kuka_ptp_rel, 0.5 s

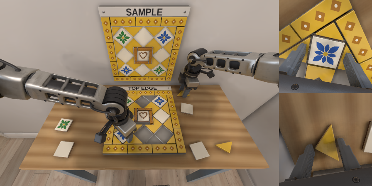R joints 80 33 -104 64 -89 68 -60, 543 -244 20, 0 0 -100, -100 -4 0, 42. L joints 79 26 -108 116 -109 74 48, 319 59 34, 0 0 -100, 72 70 0, 68. Torso joints 412. Base. Head -1 49. Camera 118 -2 502, 66 -1 -75, -2 -100 0

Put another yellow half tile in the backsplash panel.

R: PTP_REL {A1 2.56, A2 1.06, A3 -1.64, A4 3.18, A5 1.04, A6 0.47, A7 1.75}
R: GRIP(26.2)
L: PTP_REL {A1 1.06, A2 0.85, A3 0.46, A4 1.34, A5 0.96, A6 0.59, A7 -0.70}
SET_torso({t1 1.7})
